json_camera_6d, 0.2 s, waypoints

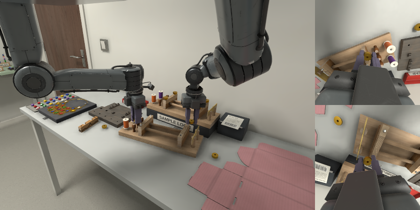R 150 68 795, 0 91 42, -100 2 -5, 25. L -94 63 803, -1 91 42, -53 -36 77, 23. Base. Camera 503, 1 -91 -42
{"right": {"position": [0.150, 0.068, 0.795], "rotation": [0.051, 0.419, -0.907, -0.999, 0.017, -0.049], "gripper": 0.025}, "left": {"position": [-0.094, 0.063, 0.803], "rotation": [-0.848, 0.220, -0.483, -0.530, -0.361, 0.767], "gripper": 0.023}, "base": [0.000, 0.000, 0.000]}

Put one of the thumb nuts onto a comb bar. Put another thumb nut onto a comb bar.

{"right": {"position": [0.141, 0.064, 0.802], "rotation": [0.241, 0.408, -0.881, -0.971, 0.097, -0.221], "gripper": 0.000}, "left": {"position": [-0.083, 0.065, 0.799], "rotation": [-0.788, 0.256, -0.560, -0.616, -0.336, 0.713], "gripper": 0.000}, "base": [0.000, 0.000, 0.000]}
